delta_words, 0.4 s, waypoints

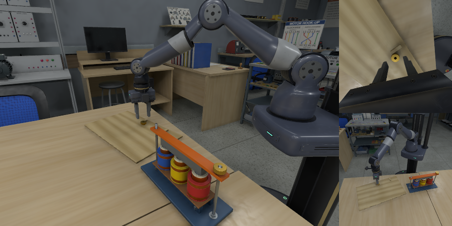R -122 341 780, 0 100 0, 88 0 47, 44. Base. Camera 1160, 0 39 92, 100 -1 0

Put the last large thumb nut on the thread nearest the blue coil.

R down 36 near 1
